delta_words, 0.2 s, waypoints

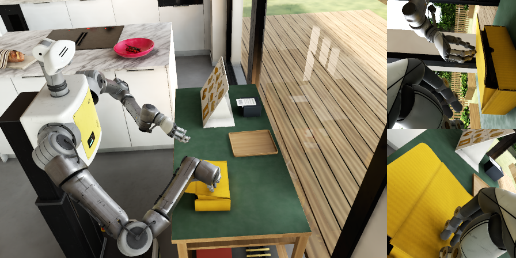R 30 1039 913, 12 99 0, 11 -1 99, 8, tips 17 39 134, 26 64 136, 7 62 135, -11 43 72. L -85 977 1181, 82 57 3, -25 32 91, 10, tips 16 -37 134, 26 -63 135, 7 -62 135, -11 -44 72. Base. Camera 1967, -3 61 79, 100 5 0

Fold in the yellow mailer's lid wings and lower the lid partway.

R right 8 up 10 away 3 tipleft 6 close 1t500500501i499498500m500500500r500500501 L left 4 up 12 away 1 tipnear 8 ccw 6 tipleft 1 close 7t500498500i500505500m500504500r500500500 B500500500
